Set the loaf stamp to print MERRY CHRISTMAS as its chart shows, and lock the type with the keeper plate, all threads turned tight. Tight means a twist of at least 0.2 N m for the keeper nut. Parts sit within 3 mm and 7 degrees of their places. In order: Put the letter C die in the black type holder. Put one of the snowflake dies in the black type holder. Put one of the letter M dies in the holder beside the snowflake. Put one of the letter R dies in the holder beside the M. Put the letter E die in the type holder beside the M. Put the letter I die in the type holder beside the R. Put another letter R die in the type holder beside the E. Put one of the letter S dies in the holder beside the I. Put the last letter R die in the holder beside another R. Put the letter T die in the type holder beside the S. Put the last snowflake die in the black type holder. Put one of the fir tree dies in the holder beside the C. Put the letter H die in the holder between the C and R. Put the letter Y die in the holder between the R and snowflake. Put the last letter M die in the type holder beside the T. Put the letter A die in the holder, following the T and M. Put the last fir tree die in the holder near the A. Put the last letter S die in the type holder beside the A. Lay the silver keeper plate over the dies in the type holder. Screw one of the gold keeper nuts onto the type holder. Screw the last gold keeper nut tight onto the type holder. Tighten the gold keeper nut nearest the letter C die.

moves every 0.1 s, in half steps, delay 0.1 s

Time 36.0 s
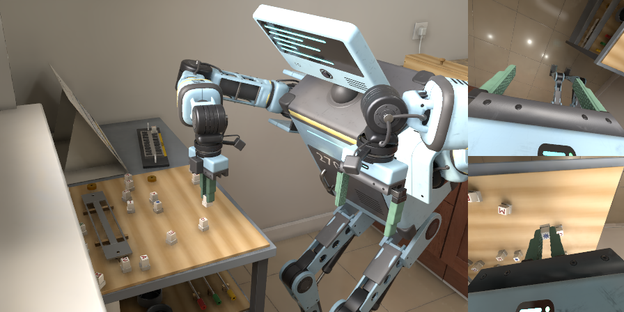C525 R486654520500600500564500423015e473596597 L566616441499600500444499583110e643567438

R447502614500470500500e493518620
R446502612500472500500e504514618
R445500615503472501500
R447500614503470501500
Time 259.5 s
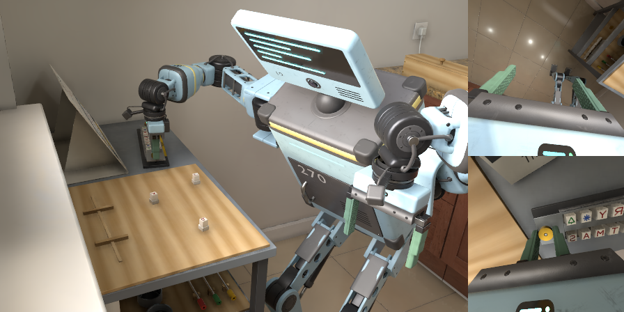C525 R443664596500600500494500600025e494607655 L566617418499600500433499574110e643566426

R500500500499606498496e501498502
R500500500499604498500
R500500500498604501500
R500500500498606501500e504500502
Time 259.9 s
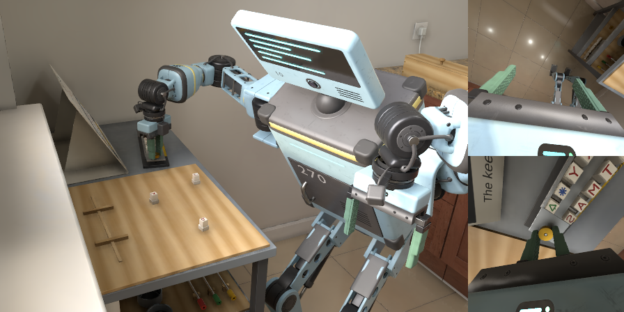C525 R443664596500600500567500575025e493606654 L566616418499600500433499574110e643566426

R500500500499606498500
R500500500499606498500
R501500502500606500500e500500500
R501500502500604500500
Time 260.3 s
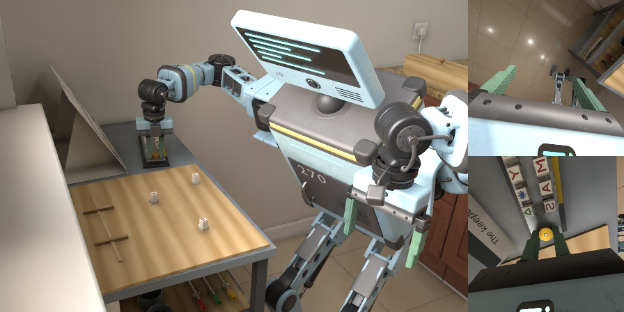C525 R443664595500600500600500504025e493606654 L566616418499600500433499574110e643566426

R501500502499604498500
R503500501499606498500
R503500501500606500500e504498502
R503500501500604500500
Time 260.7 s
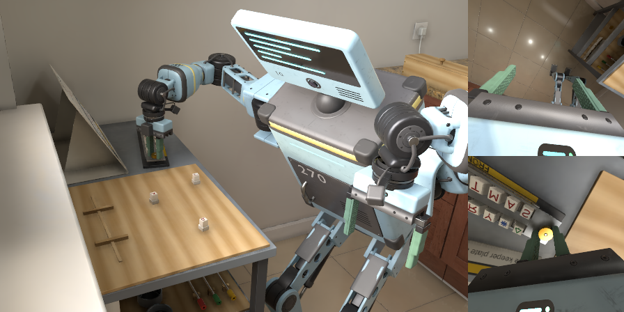C525 R443664596500600500573500432025e493605654 L566616418499600500433500574110e643566426

R503500501499604498500e500502500
R503500501499606498500
R503498501499604498500
R504498500499604498500e500500500
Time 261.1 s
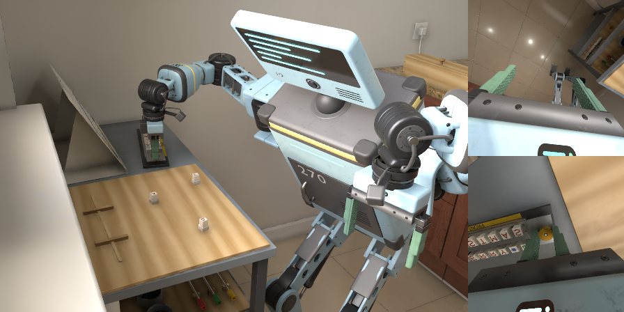C525 R443664596500600500503500400025e494604654 L566616418499600500433499574110e643566426

R504498500499606498500
R503498498499604498500
R503498498497604499500e499500498
R503498498497604499500
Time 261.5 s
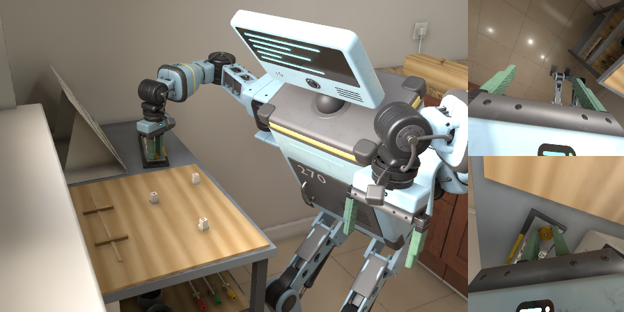C525 R443664596500600500431500428025e494604654 L566616418499600500433500574110e643566426

R503498498497606499500
R502498499499606498500e500498500
R502498499499606498500
R502498499497582499500
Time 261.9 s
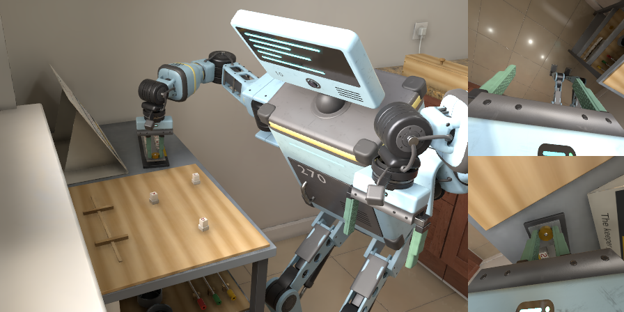C525 R443664596500600500400500499025e494603654 L566617418499600500433500574110e643566426

R502498499497538499500
hold
R502498499500500500500
hold
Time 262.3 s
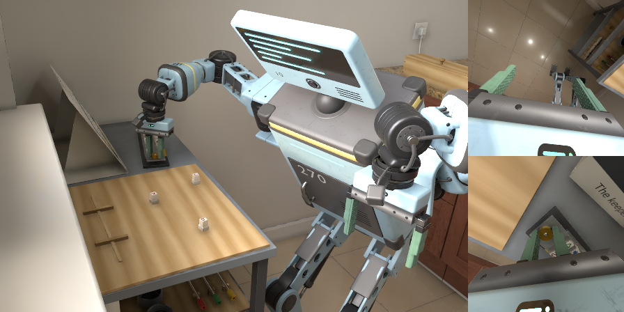C525 R443664596500600500403500526025e494603654 L566616418499600500433500574110e643566426

hold
R501500497500500500510
R502500496500492500509
R501500497500456500500e497508499
R500500500503416501500
R498500501501398502500
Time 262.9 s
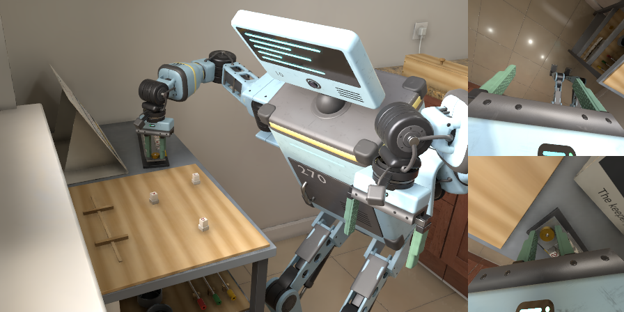C525 R443664595500600500400500503034e494603654 L566616418499600500433499574110e643566426

R500500500500396500500e501502502
R500500500500396500500
R500500500501394502500e501506502
R500500500501394502500
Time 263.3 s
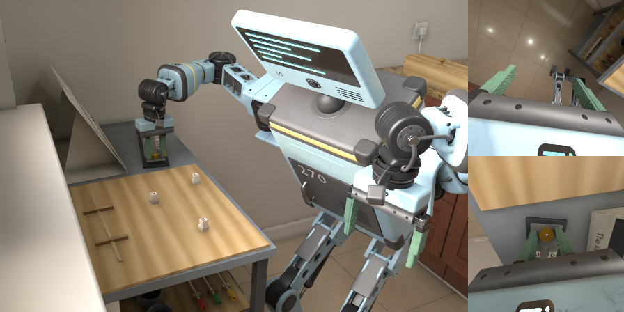C525 R443664595500600499427500431034e494604654 L566616418499600500433499574110e643566426

R500500500501396502500
R500500500503396501500e498506501
R500500500503396501500
R500500500500394500500
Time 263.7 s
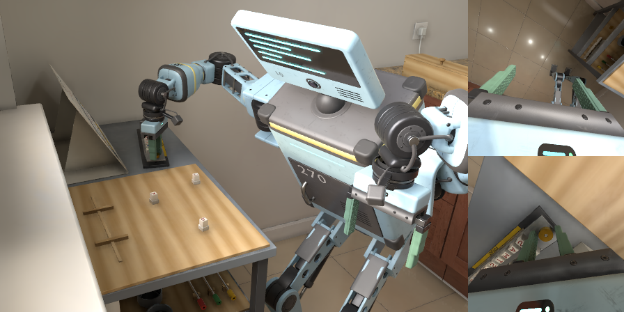C525 R443664595500600500498500400034e493605654 L566616418499600500433499574110e643566426

R500502500500396500500
R500500500501396502500e501506502
R500500500501396502500
R500500500500394500500
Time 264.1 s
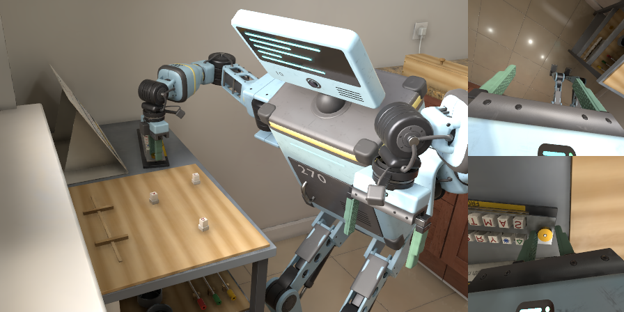C525 R443664595500600500570500428034e493605654 L566616418499600500433499574110e643566426

R500500500500394500500e500504500
R500500500501396502500
R500500500501396502500
R500500500501396502500e500504500
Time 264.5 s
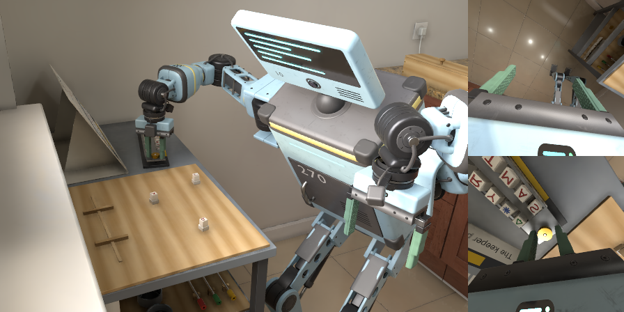C525 R443664595500600500600500499034e494605654 L566616418499600500433499574110e643566426

R500500500502396499500
R500500500502394499500
R500500500500394500500e501504502
R500500500501396502500
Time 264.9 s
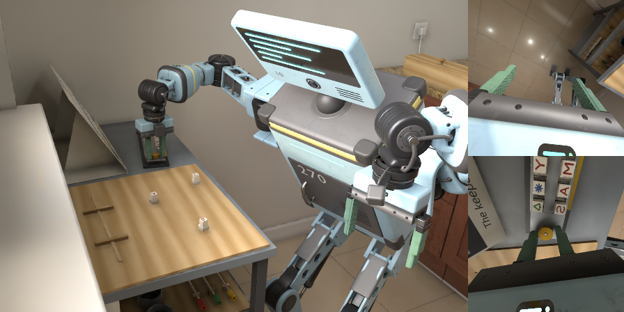C525 R443664595500600500570500571034e493606654 L566616418499600500433499574110e643566426

R500500500501396502500
R500500500500396500500e500502500
R500500500500396500500
R500500500501396502500e501506502
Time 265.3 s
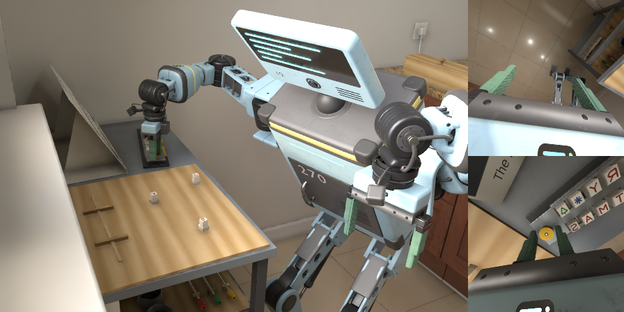C525 R443664595500600499499501600034e493606654 L566616418499600500433499574110e643566426

R500500500501410502466
R500500500502482499500
R500500500499562498500
R501500497499600498500e501500502
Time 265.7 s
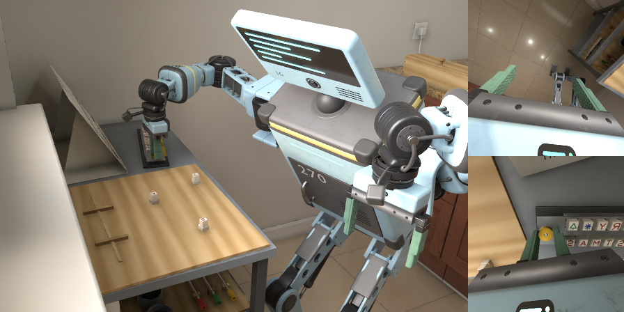C525 R443664596500600500465500594025e493606655 L566616418499600500433500574110e643566426

R501500497499606498500
R501500497499606498500
R502500499497606499500e504502502
R502500499498606501500
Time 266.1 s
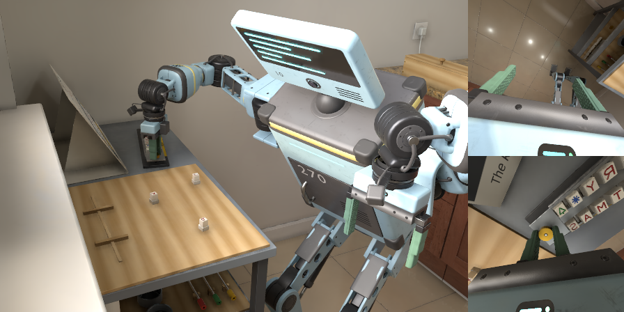C525 R443664596500600500542500591025e493606654 L566616418499600500433499574110e643566426

R502500499499606498500
R502500499497604499500e499500498
R502500499497604499500
R502500499499606498500
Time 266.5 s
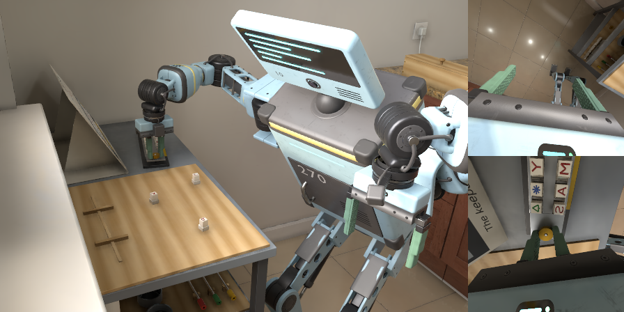C525 R443664596500600500594500534025e493606654 L566616418499600500433500574110e643566426

R502500499499604498500
R502500499500604500500e500500500
R502500499499606498500
R502500499499606498500
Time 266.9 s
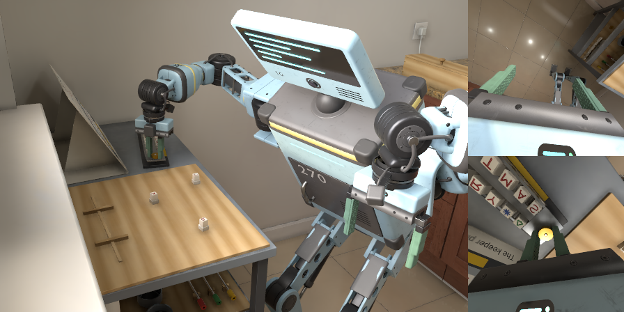C525 R443664596500600500590500457025e493605654 L566616418499600500433500574110e643566426

R502500499499606498500e501500502
R503500498499604498500
R503498498499606498500
R503500498499606498500e500498500
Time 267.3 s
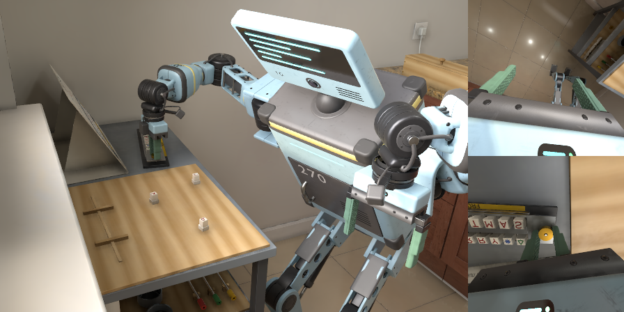C525 R443664596500600500533500405025e493604654 L566616418499600500433500574110e643566426

R503498498497606499500
R503498498497606499500
R501498497499602498500e500500500
R499500498500578500500
